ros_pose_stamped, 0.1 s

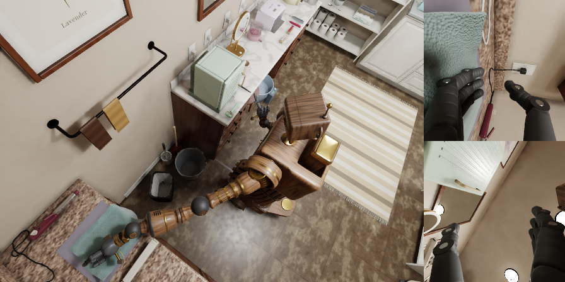R 314 -254 932, 43 9 90, -75 58 31, 126, tips 0 -75 145, 23 74 147, 0 74 147, -23 74 147. L 514 1042 918, 32 92 -21, 7 20 98, 37, tips 0 28 145, 23 -27 146, 0 -27 147, -23 -27 147. Camera 197 712 2105, 16 -40 -90, -82 -56 10
right_pose: {position: {x: 0.3137, y: -0.2538, z: 0.9323}, orientation: {x: 0.064, y: 0.219, z: 0.451, w: 0.863}}
right_gripper: {position: 0.1261}
right_thumb: {thumb_x: 0.0000, thumb_y: -0.0753, thumb_z: 0.1451}
right_index: {index_x: 0.0230, index_y: 0.0737, index_z: 0.1467}
right_middle: {middle_x: 0.0000, middle_y: 0.0737, middle_z: 0.1467}
right_ring: {ring_x: -0.0230, ring_y: 0.0737, ring_z: 0.1467}
left_pose: {position: {x: 0.5142, y: 1.0422, z: 0.9178}, orientation: {x: 0.129, y: 0.768, z: 0.619, w: 0.103}}
left_gripper: {position: 0.0373}
left_thumb: {thumb_x: 0.0000, thumb_y: 0.0278, thumb_z: 0.1453}
left_index: {index_x: 0.0230, index_y: -0.0267, index_z: 0.1458}
left_middle: {middle_x: 0.0000, middle_y: -0.0273, middle_z: 0.1468}
left_ring: {ring_x: -0.0230, ring_y: -0.0270, ring_z: 0.1467}

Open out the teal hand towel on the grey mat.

right_pose: {position: {x: 0.3137, y: -0.2541, z: 0.9323}, orientation: {x: 0.064, y: 0.219, z: 0.451, w: 0.863}}
right_index: {index_x: 0.0230, index_y: 0.0736, index_z: 0.1468}
right_middle: {middle_x: 0.0000, middle_y: 0.0736, middle_z: 0.1468}
right_ring: {ring_x: -0.0230, ring_y: 0.0736, ring_z: 0.1468}
left_pose: {position: {x: 0.5057, y: 1.0473, z: 0.9177}, orientation: {x: 0.138, y: 0.773, z: 0.611, w: 0.106}}
left_gripper: {position: 0.0365}
left_thumb: {thumb_x: 0.0000, thumb_y: 0.0279, thumb_z: 0.1453}
left_index: {index_x: 0.0230, index_y: -0.0272, index_z: 0.1458}
left_middle: {middle_x: 0.0000, middle_y: -0.0262, middle_z: 0.1467}
left_ring: {ring_x: -0.0230, ring_y: -0.0270, ring_z: 0.1466}
